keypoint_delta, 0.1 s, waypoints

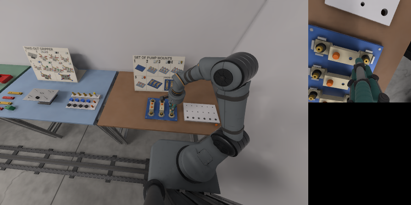R 134 657 384, 1 100 0, 82 -1 -58, 14. Base. Head 5 56. Camera 1587, 0 83 56, 100 0 0

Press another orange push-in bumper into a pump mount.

R436496526510500493488501509 E497500
